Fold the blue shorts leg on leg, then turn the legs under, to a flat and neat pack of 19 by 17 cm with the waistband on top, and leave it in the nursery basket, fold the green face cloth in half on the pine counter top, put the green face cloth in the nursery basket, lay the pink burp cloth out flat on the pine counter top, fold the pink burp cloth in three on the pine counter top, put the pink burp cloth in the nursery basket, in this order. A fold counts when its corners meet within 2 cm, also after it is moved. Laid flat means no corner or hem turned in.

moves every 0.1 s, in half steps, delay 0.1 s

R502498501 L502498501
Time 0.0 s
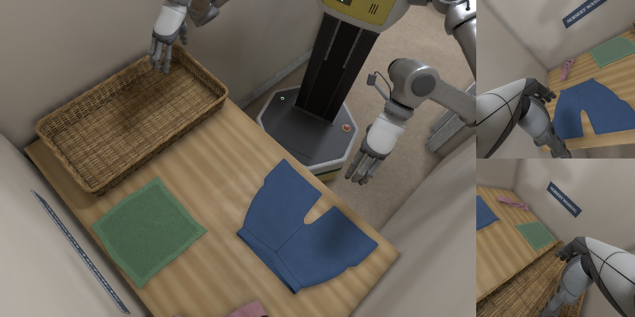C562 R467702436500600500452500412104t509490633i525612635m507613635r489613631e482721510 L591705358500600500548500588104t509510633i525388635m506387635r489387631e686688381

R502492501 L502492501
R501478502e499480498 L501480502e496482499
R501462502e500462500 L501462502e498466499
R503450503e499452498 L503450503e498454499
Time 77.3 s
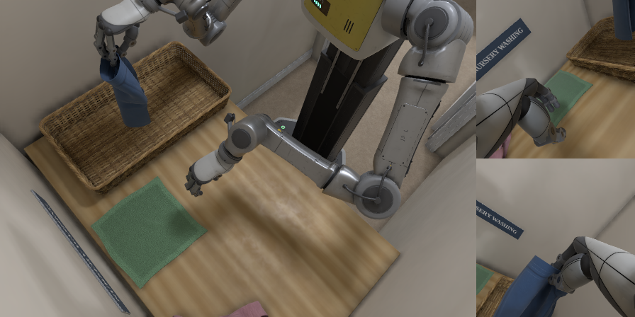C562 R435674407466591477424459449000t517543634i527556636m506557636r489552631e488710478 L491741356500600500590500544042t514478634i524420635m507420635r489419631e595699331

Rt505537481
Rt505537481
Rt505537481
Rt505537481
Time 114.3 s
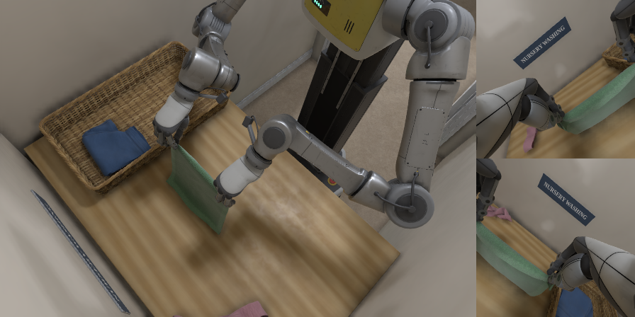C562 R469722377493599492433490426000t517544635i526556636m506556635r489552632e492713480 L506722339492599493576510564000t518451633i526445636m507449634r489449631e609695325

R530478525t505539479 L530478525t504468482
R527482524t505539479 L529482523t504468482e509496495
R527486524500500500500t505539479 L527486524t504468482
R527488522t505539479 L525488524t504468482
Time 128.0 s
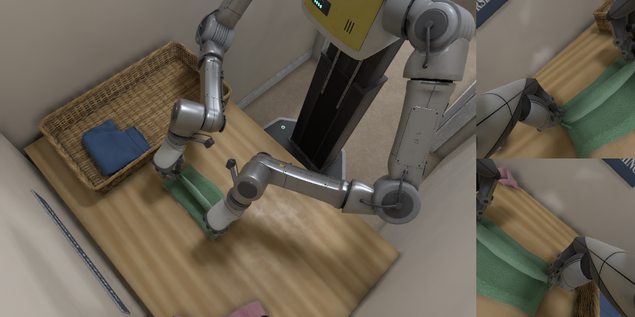C562 R467759370509599509430513430000t517544635i526556636m506556635r489552632e495713471 L502760331511599508579487559000t518451633i526446636m507449634r489449631e605699329

R511518511500500500500t505538480 L511518509t504467482
R509516510t505538479 L510516507t504468482
R507514509499500502500t505538479 L509514510t504467481
R507512509t505538479 L507512509499500502500t504467481
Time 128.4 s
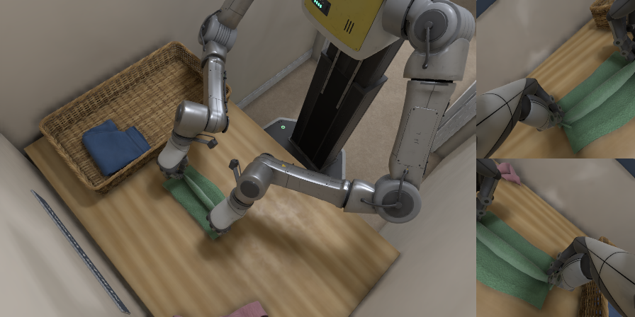C562 R469764372510599509430514430000t517544635i526556636m506556635r489552632e497715473 L504764333511599508579487559000t518451633i526446636m507449634r489449631e607700330

R506510507t505538480 L504510507t504467481
R504506505498500501500t505538480 L504504505t504468481
Rt505538479 L503500503t504468481
Rt505538479 Lt504468481
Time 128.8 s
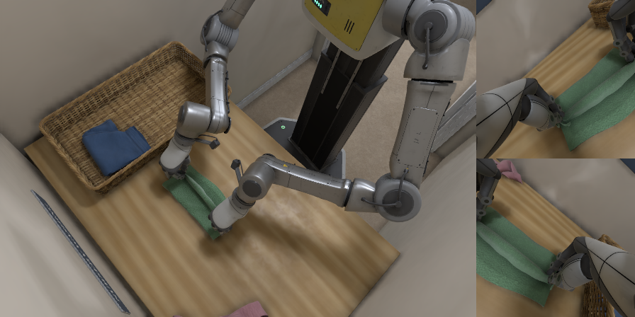C562 R470766373509599509429512430000t517544635i526556636m506556635r489552632e499716475 L505766334510599508579488559000t518451633i526446636m507449634r489449631e608701331

Rt505538479 Lt504468482
Rt505538480 Lt504468482
Rt505538480 Lt504468482
Rt505538479 L500498500t504468482
Rt505538479 Lt504468482
Rt505538479 Lt504468482
Rt505538480 Lt504468482
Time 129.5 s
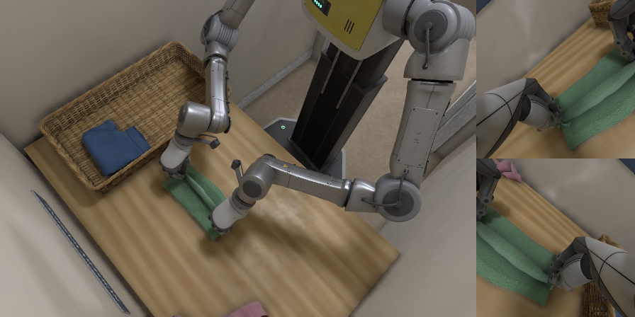C562 R470766373509599508429512430000t517544635i526556636m506556635r489552632e499716475 L505766334510599508579488559000t518451633i526446636m507449634r489449631e608701331

Rt505538480 Lt504468482
Rt505538479 Lt504468482i493522490
Rt504532484i495483492m500493496r500503500 L501498502498500501500t503474486i494518491m499504497r500497501
R501500502499500502500t500509495i498502499m500507499r500512501 L501500502499500502500t499496496i499501498m500490501r500487501
R501502502497500503500t497484499i500520500m500516500r500524502 L503502503497500503500t496521501i499480501m501477502r500478501
R503504503497500503500t496475500i500522500m500520500r500525501 L503504503497500503500t495528502i499475500m500475503r500478500
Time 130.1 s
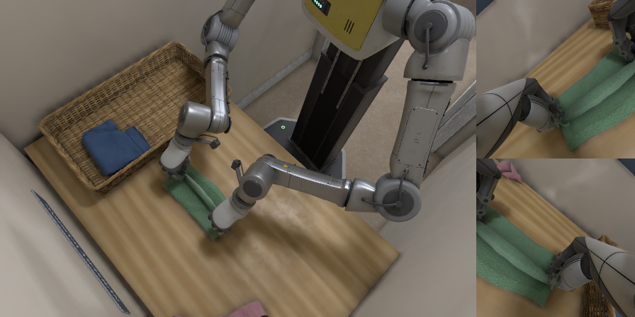C562 R470766373508599508429511430000t518545633i526560636m507560634r489559632e499716475 L505766334509599507580489560000t518452632i527444636m507444634r489440632e608702331

R503504503497500503500t496473501i499520499m500517501r500515499 L501502504497500505500t496526502i500481500m499484500r500487499
R503502503495500505500t498487500i499509499m500511500r500508498 L501502504497500505500i499489499m499490500r500490499
R501502504495500505500t500497500m500505500 L501502504495500505500
R501502504495500505500 L503504503495500505500
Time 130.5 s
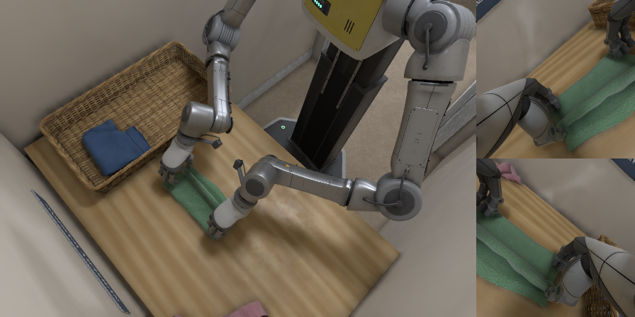C562 R470767373505600505429507430046t513519634i525582635m507581635r488580632e500717476 L505767334506600504580493560042t514479634i525420636m506421635r489420631e610703332

R503504503495500504500 L503504503495500505500
R504504505495500504500 L503502503497500505500
R504502505495500505500 L504502505497500505500
R504502505495500505500 L504500505495500505500
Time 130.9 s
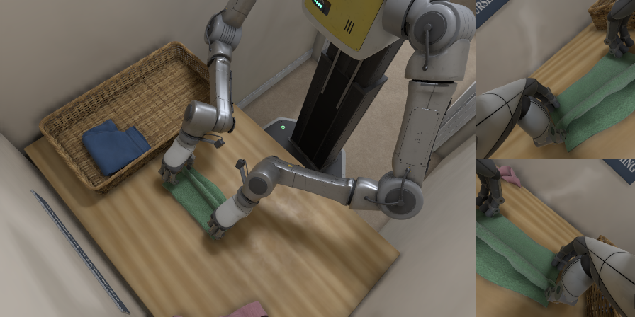C562 R470768374502600502429502430045t514520634i525582635m507581635r488582631e501719478 L505768334502600502580497560045t514480634i525419635m507419636r489418631e612704334

R505500505495500504500 L506502507495500505500
R506500507497500503500 L506500507497500505500
R504500507497500503500 L505500505497500505500
R504500505497500503500 L505500503
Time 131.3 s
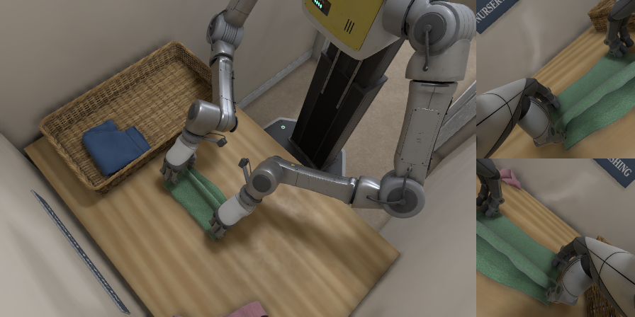C562 R471769374499600499429498430045t514520634i525582635m507581635r488582631e503720481 L506769335498600499580502560045t514480634i525419635m507419636r489418631e614706335

L503500503499500502500
hold
hold
Rt500501500 Lt500499500m500501500
R501492504t501503500i500497500m500497500r500497500 L501490502r500504500
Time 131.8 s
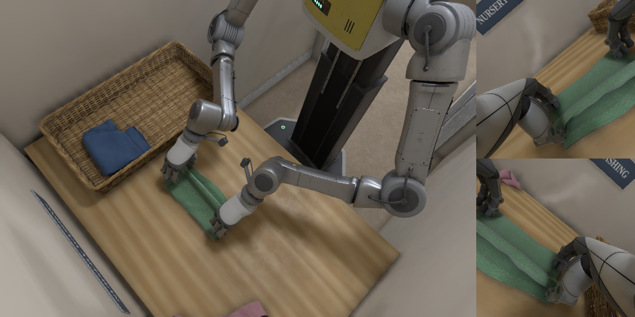C562 R471769375498600498429497430045t514520634i525582635m507581635r488582631e504720482 L506769335497600498580504560045t514480634i525419635m507419636r489418631e615707336

R501484504t500506499i500498500m500499500 L501484502t501487498i500507499m500504499r500507500
R501478502500498500500t501517497i499492499m500496499 L501478502t502475495i499513498m500507498
R500476500t500501500i500499500m500498500 L501478502499500498500t503469491i499518496m500510497r500504500
R498476501502498499500t500504500i500497500m500497500r500497500e482490495 L500478500t498509502i500496501m500499501r500497500
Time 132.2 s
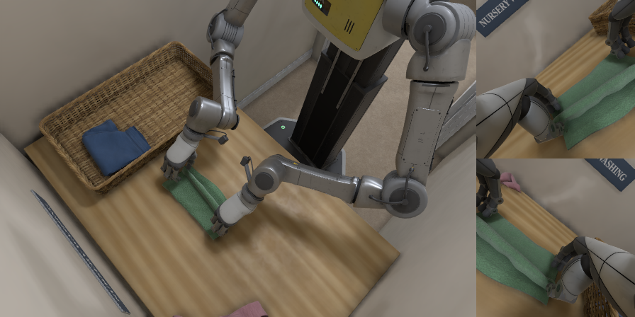C562 R471766375498600498429497429030t515531633i524576635m507578635r488579631e503720482 L506766335497600498580503560019t517462631i524429634m507425634r489425631e615706335

R498480501t499492502i501502501m500500501r500499500 L499480498501500498500m500495502
R498486499501498498500t499495501r500501500 L498484499
R499492498
Rr500501500 L499496502
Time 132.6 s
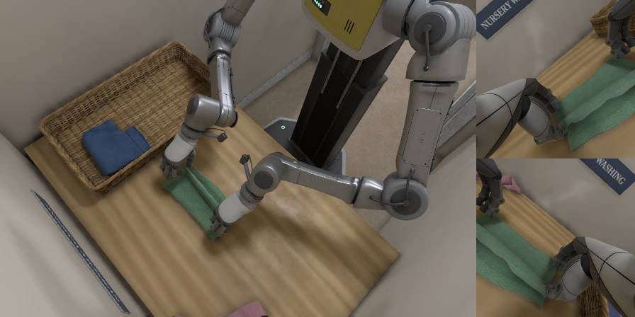C562 R471763374499600499430498428037t514525634i525578635m507578636r488578631e500719481 L506763335498600499580502560037t514475634i524422635m507422636r489421631e615704333

hold
R501498504t501504500i500496500m500496500r500497500 L503498503t501494500i500503500m500504500r500503500
R504498505t501506500i500495500m500495500r500495500 L505498505i500505500m500505500r500505500
R504498507i500494500m500494500r500495500 L505498505t501494500i500505500m500506500r500505500
R506498507t501505500i500494500m500494500r500495500 L505498505t501495500i500505500m500506500r500505500
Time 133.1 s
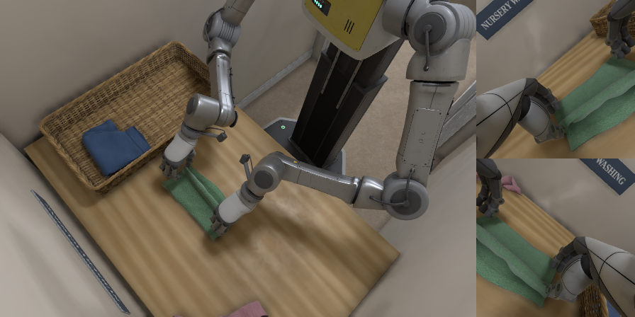C562 R471762374499600499430499428031t515527634i525575636m507574636r488576631e500719481 L506763335498600499580502560031t515472634i524425635m507425636r489424631e615704333

R506500507t501504500i500494500m500494500r500495500 L506498507i500505500m500506500r500505500
R506500507t501504500i500494500m500494500r500495500 L506498507t501496500i500505500m500506500r500505500
R507498509t501504500i500494500m500494500r500495500 L508498506t501496500i500505500m500506500r500505500
Rt501504500i500494500m500494500r500495500 L508498506t501496500i500505500m500506500r500505500
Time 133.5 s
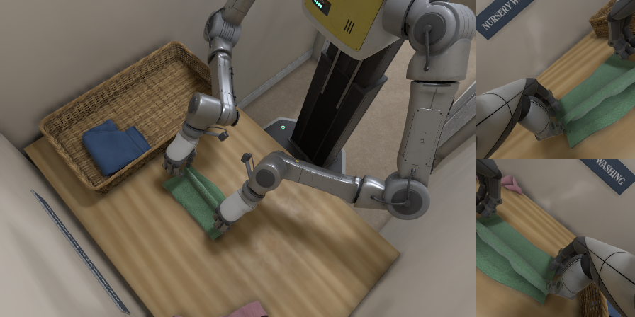C562 R472763375499600499430499428018t516532634i525567636m507567636r489570631e501719482 L507763336498600499580502560019t516467634i524431635m507433636r489430631e616705334

R504498507t501504500i500494500m500494500r500495500 L506498507t501496500i500505500m500506500r500505500
R504498507t501504500i500494500m500494500r500495500 L506498507t501496500i500505500m500506500r500505500
R506498507t501504500i500494499m500494499r500495500 L506498507t501496500i500505500m500506500r500505500
R506498507t501504500i500495499r500495500 L505498505t501496500i500506500m500505500r500505500
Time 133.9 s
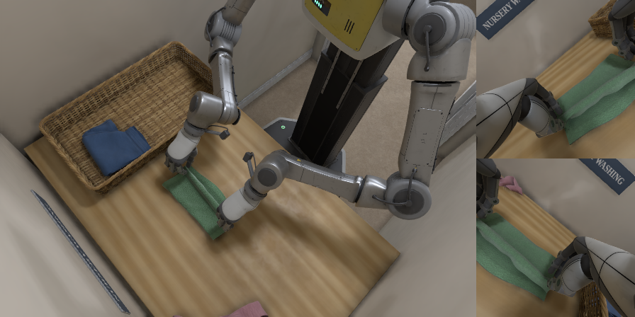C562 R473762376499600499430499428006t516537634i525560636m507559636r489563631e501720483 L509763337498600499580502560007t517462634i525437636m507440636r489437631e617705334

R506498507t501504500r500495500 L504498505t501496500i500506500r500505500
Rt501504500m500499500r500495500 Lt501496500r500505500
R501498502t501504500
Rt500503499i499499500 Lt501492497i499506498m500503498
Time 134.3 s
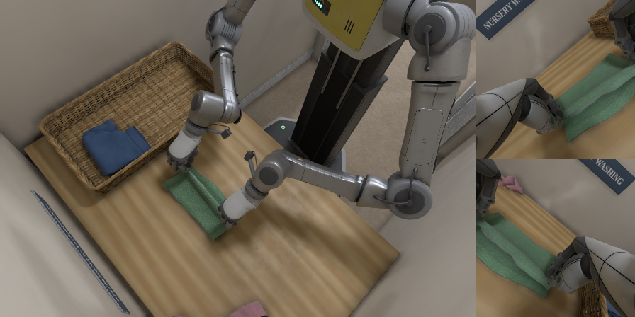C562 R474762377499600499430499428000t517542634i525555635m507555635r489557632e502720484 L509763337498600499580502560000t517457634i525444636m507445636r489443632e617705334

Rt501514495i498492497m500496498 Lt502480491i497513494m499506496
Rt503526488i496485493m499492496 Lt503474488i497516493m499508496
Rt502521491i497488495m499494497 Lt501484494i498511496m500504498
Rt501511496i498492497m500497499 Lt501495498i498505498m501500500
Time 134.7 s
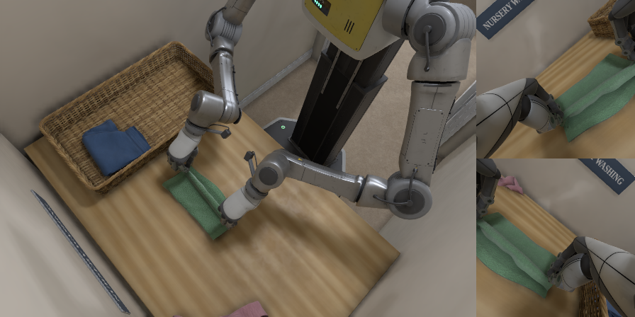C562 R474762377499600499430499428000t518546633i525555635m506553634r489555631e502720484 L509763337498600499580502560000t518453633i526445635m506448634r489445631e617705334

Rt500500499i501497499m500501500 Lt500502500i497501499m500498500
Rt500499500i500498500m500501501 Lm500499501
Ri500498499
R500498500t500499500i500500499m500502501r500502500 L498496501t500502500i500501500m500498501r500498500
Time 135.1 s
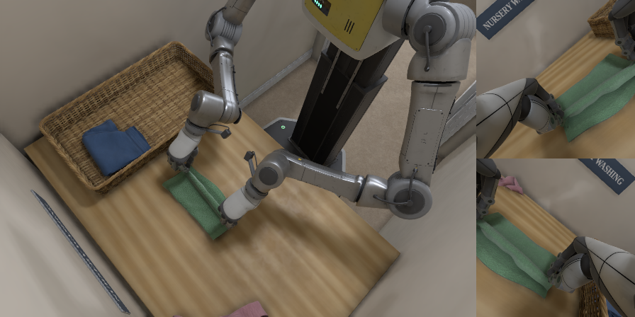C562 R474762377499600499430499428000t518545633i525556636m506553634r489555631e502720484 L509763337498600499580502560000t518454633i526444636m506447634r489445631e617705334

R495496495502498499500t499492501i502511502m501509501r500510501 L493496498501500498500t498510501i501492501m500491501r500490501
R490496488503494497500t497482500i501518501m501518501r500515500 L486496495t497519501i501483501m500479501r500482501
R487496485503494497500t497480500i500518501m500521501r500517500 L481496493503502497500t497520501i499484500m500477501r500480500
R487496483503494497500i499514499m500514500r500510499 L479496493503502495500i499485500m500486500r500488499
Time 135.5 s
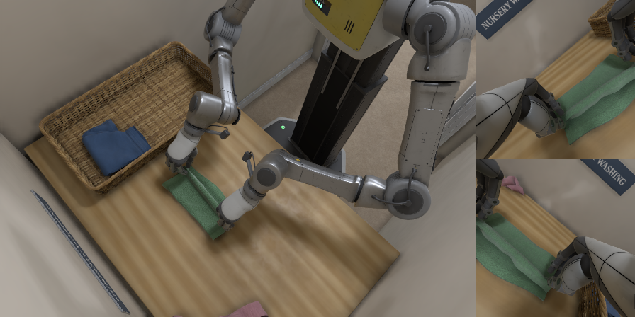C562 R473762376500600500432500427012t516536634i527565637m507563636r489564632e500719482 L508762337499600500580501560011t516464634i526437636m506437636r489435632e615705334

R488494480503494497500t499494500i499507499m500508499r500509500 L479494493503502495500m500494500r500494499
R488496480503494497500t500499500r500505500 L479494493i500495500
R488496478501494498500 L477494492501500498500t500500499i499499499
R488498478501494498500 L477496492501500496500t500499500r500499500
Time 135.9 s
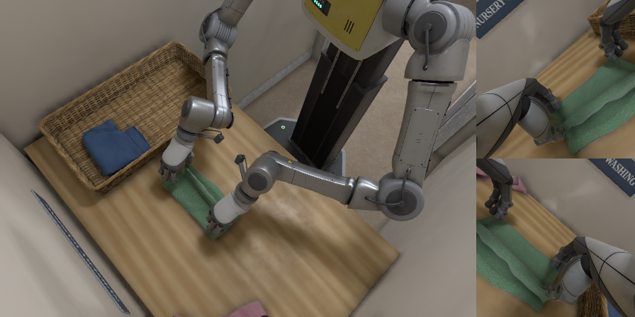C562 R470762371502600503435504424039t514523634i525578636m507578635r488578631e497716477 L503762335502600502581497559039t514477634i525422636m506423636r489422631e610703332

R487496477501496498500 L476498494501500498500
R487498477 L476498494501500498500
R488498478500498500500 L476498494e470490496
R490502478 L475502492
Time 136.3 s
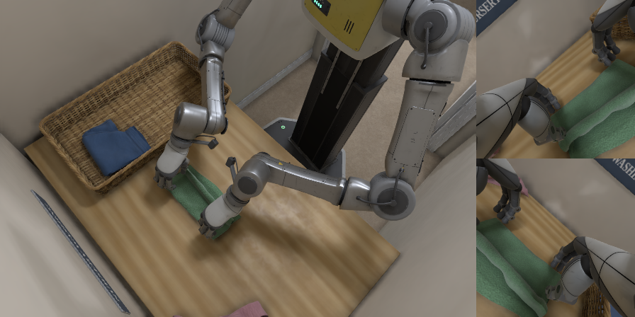C562 R467762366504600504438506422039t514523634i525578636m507578635r488579631e495713471 L498762333505600503581494559038t514476634i524422635m506422636r489421631e604702332

R491508474 L476510494
R491514475 L476514496
R493516483 L482516497
R497516488 L489518499
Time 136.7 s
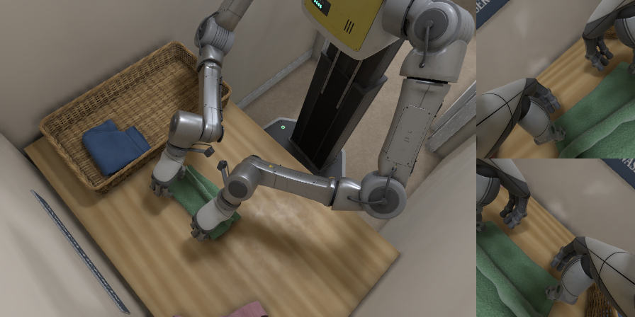C562 R465764360504600505438506422039t514523634i525578636m507578635r488579631e495711465 L493764331505600504581494559038t514476634i524422635m506422636r489421631e599701333

R499518496 L497518503
R501520502 L501518504
R501520504 L502518501
R501518502 L502518501
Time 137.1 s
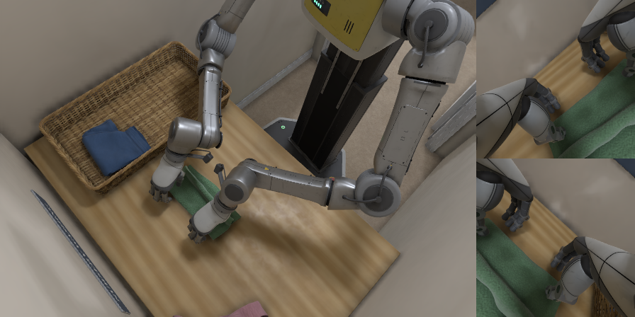C562 R464768358504600505438506422039t514523634i525578636m507578635r488579631e496711463 L491768331505600503581494559038t514476634i524422635m506422636r489421631e597703335

R501518502 L501518502
R501514502e496496495 L501514502
Re495494495
hold
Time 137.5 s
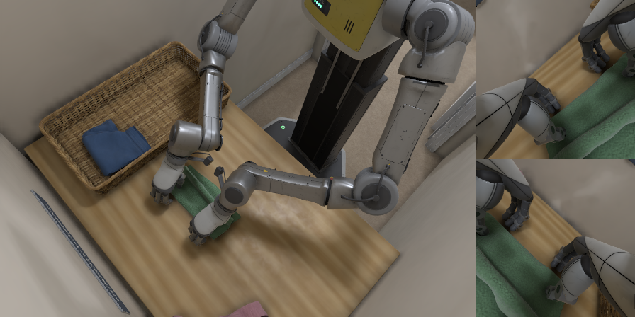C562 R464772358504600505438506422039t514523634i525578636m507578635r488579631e497711462 L491772330505600503581494559038t514477634i524422635m506422636r489421631e597704336

hold
Lt500501500
R501502504t500503501i500496500m500497501r500496500 L501500504t501497500i500503500m500504499r500503500
R504502507t501505501i500494500m500495501r500495500 L504500505t501495500i500505500m500506499r500505500
R505502509t501505500i500494500m500495500r500495500 L506500507r500505500
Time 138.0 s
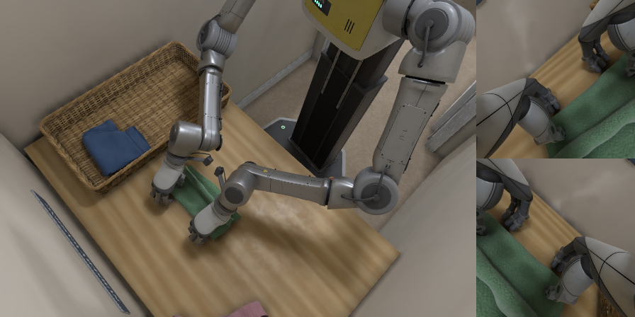C562 R464772358504600505438506422038t514523634i525577636m507578635r488578631e497710462 L491772331505600503581494559037t514476634i524423635m506423636r489422631e597704336

R505502509t501506500i500494500m500494500r500495500 L508500506t501495500i500505500m500505500r500505500
R505502509t501506500i500494500m500494500r500495500 L505502505t501496500i500505500m500504500r500505500
R506502507i500494500m500494500r500495500 L505502505t501496500i500505500m500504500r500505500
R506502507t501505500i500494500m500494500r500495500 L506500507t501496500i500505500m500504500r500505500
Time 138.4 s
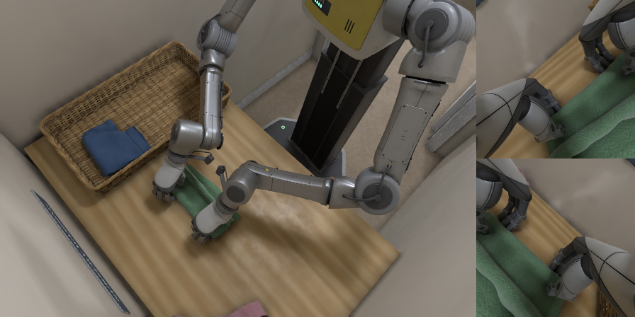C562 R465772360504600505438506422024t515529634i525569636m507570636r489571632e497711464 L492772331505600503581494559025t515471634i524429635m506430635r489429631e598704336

R506502507t501505500i500494500m500494500r500495500 L506500507i500505500m500504500r500505500
R505502509t501505500i500494500m500494500r500494500 L506502507t501497500i500505500m500504500r500505500
R505502509t501505500i500493499m500493499r500494500 L506502507t501497500i500505500m500504500r500505500
R504502507t501505500i499493499m500493499r500494500 L508500506t500497500i500505500m500505500r500505500
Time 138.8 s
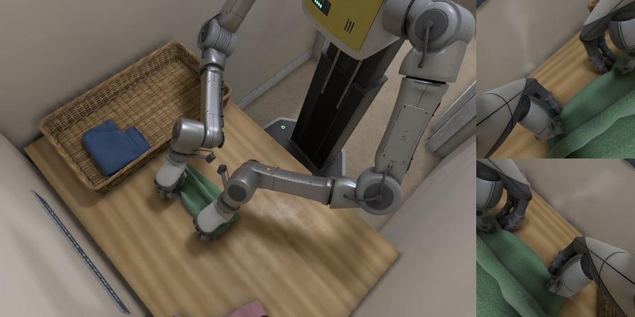C562 R466772361504600505438506422012t516535635i525562636m507563636r489564632e497712465 L493772332505600503581494559015t516466634i525435636m506435635r489435631e599705336

R506504507t501505500i499493500m500493499r500494500 L508500508t500497501i500506500m500505500r500505500
R507504509t500501500i499494500m499492499r500494500 Lt500497501i500507500m500505500r500505500
Ri500493498m499497498r500494500 Lt501496500i500508499m500506499r500505500
R502504506t501510498i499493498m499494497r500495500 L503502503t501494500i500509498m500506499r500505500
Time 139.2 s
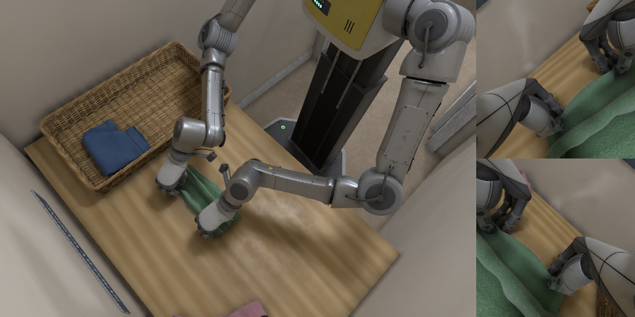C562 R467771361504600504438506422006t516537635i525558637m507560638r489556632e497713466 L494772333505600503581494559007t516463635i525440637m506440636r489441632e600705336

Rt502518495i498492497m500492496 Lt501493500m500506500r500506500
Rt503524493i497491496m500490496 Lt500498499i499504499m500507499
Rt503523493 Lt501493498i498506498m500504498
Rt503522492 Lt502485496i497510497m500506497
